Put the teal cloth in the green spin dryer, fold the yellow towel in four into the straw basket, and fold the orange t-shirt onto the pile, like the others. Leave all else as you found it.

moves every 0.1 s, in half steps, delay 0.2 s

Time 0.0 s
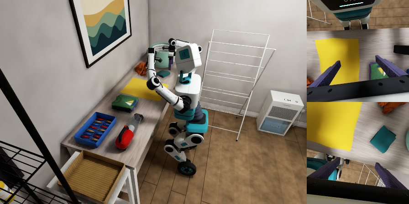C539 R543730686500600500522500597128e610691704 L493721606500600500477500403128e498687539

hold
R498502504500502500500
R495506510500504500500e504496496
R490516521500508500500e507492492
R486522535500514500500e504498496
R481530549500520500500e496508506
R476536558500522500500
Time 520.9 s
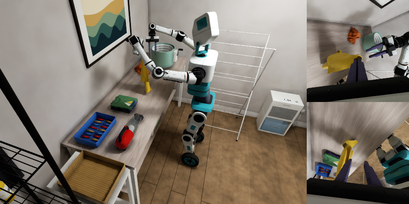C539 R495693679502587450600500504045e565658710 L472669635516568571532428562002e506672552

hold
hold
hold
hold
hold
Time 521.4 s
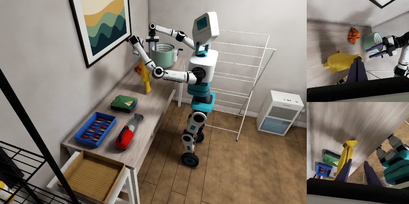C539 R495693679502587450600500504045e565658710 L472669635516568571532428562002e506672552

hold
hold
hold
hold
hold
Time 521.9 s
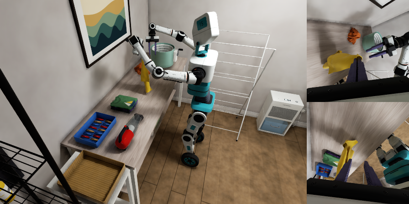C539 R495693679502587450600500504045e565658710 L472669635516568571532428562002e506672552

hold
hold
hold
hold
hold
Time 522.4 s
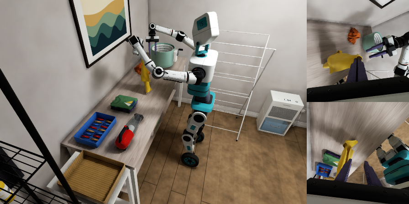C539 R495693679502587450600500504045e565658710 L472669635516568571532428562002e506672552

hold
hold
hold
hold
hold
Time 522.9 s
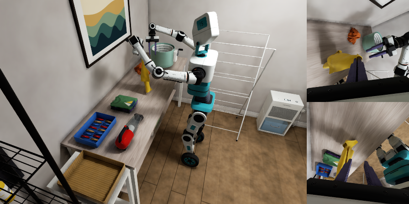C539 R495693679502587450600500504045e565658710 L472669635516568571532428562002e506672552

hold
hold
R500502502502498502500 L500500502
R504504502506492502500 L500500504500496500500
R508508505510486505500 L498498506500492500500
R512512505512480505504 L496498504500490500500
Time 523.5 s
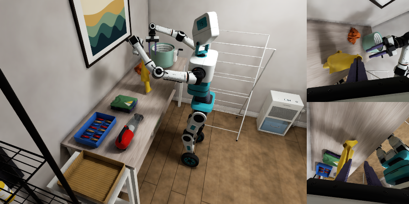C539 R495693679502587451600501505045e565657710 L472669635516568571532428562002e506672552

R514514507514478507500e506488502 L494498506500488498500
R514514507516476507500 L493500508500488498500
R514514507516476507500 L493500508500488500500
R514514507514476507500 L493500508500488500500
R514514507514476507500 L493500508500488500500
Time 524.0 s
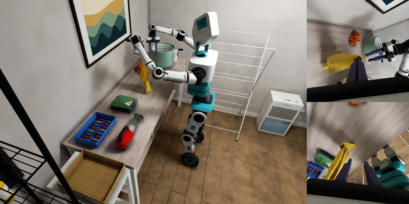C539 R499697680506593464596505527049e567655711 L470669637508568573524428565002e506673550

R514512507516474507500 L495498508500488500500
R514512507516474507500 L496498506500486500500
R514514507516476507500 L494498506502486500500
R512514507516476507500 L493500508500488500500
R512512507516476507500 L493500508500488500500
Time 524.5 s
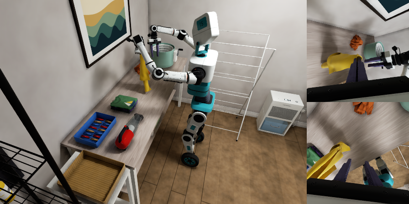C539 R502700682506597477588506548049e569654713 L469668639500568573517428567002e506674549

R511512509514476507500e512486507 L495498508500488500500
R512512507514476507504e513488509 L494498506500488500500
R512512505516476507500 L493498508500488500500
R510514505515476509500 L493500508500486500500
R506514502511476511497 L493498508500486500500
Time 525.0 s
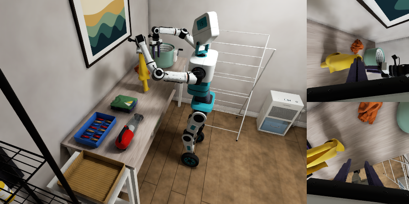C539 R505704684502600493574503567051e572651716 L467668641492568573510428569002e506673548

R504516498509478513500 L493496508500486500500
R500518496509478517500 L493498508500486500500
R498518494509478519507 L493500508502486500500
R499518492507480521500 L493498508502484500500
R497518490505480520500 L493498508500484498500
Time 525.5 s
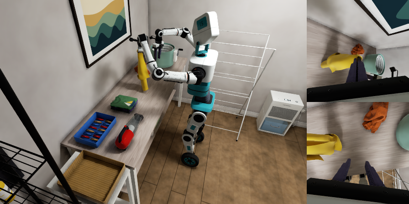C539 R506708684490599503557503582049e577652721 L465668643482568571501428569002e506673548

R497518492507478519500 L493498508500484500500
R499518492507478519500e523502518 L493500508500486500500
R499518490507480519500 L492498505500486500500
R499516490507480521500 L493498508500484500500
R497518490505480520500 L493498508500484500500
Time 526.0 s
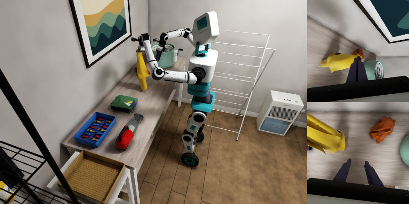C539 R505713681471595506539506592050e583653726 L463668645473568568491428569002e506671549

R497518490505478518500 L493498508500484500500
R499518490507478519500 L491498507500484500500
R499518490507480521500 L492500505500484500500
R499518490507480521500 L494500506500486500500
R499516488507478519500 L495498508500486500500
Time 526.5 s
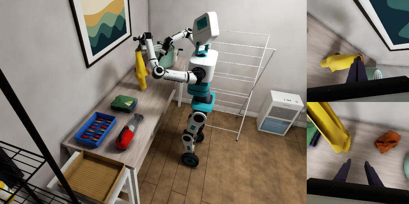C539 R505718679452588504518506598050e588657732 L461667647463568563480428566002e507669551

R497516488507478519500 L493498508500484500500
R495516488505480520500 L494498506500484500500
R491514485502482522500 L494500506500486500500
R487510485500482522500 L496500506500488500500
R483510483496482524500e517526515 L496500504500488500500
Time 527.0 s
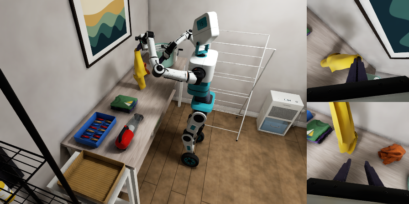C539 R503723675435576497497501600050e593663736 L459667649453568556471428563002e507667554

R479508481494482524500 L494498504500490500500
R477508480494484524500 L496498506500490500500
R477508482494484524500 L496498504500490500500
R479508483494484526500 L496500504500490500500
R479506481492484526500 L496500504500490500500
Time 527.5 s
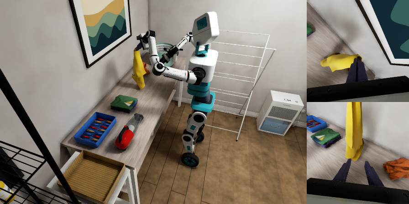C539 R498725670423561484482503598050e596672740 L458667650448568552465428560002e507665557

R479506481492484524500 L496500504500490500500
R479506483494484524500 L496498504500490500500
R481506483494484524500 L496498504500490500500
R485504483494484522500 L496498504500490500500
R489504487497488518500 L498500504500492500500
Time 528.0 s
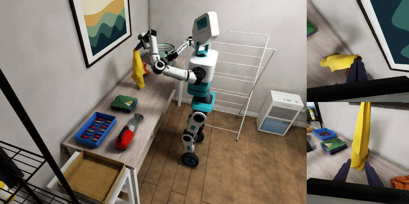C539 R493727665415541469466502594050e598686743 L457667651444568547460428556002e508663560

R492502493497494512500
R496500498
hold
hold
hold
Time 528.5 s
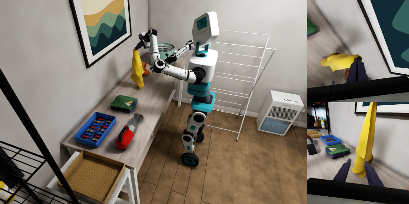C539 R490728663413531461459500591050e600692743 L457667652442568544457428555002e508663561

hold
hold
hold
hold
hold
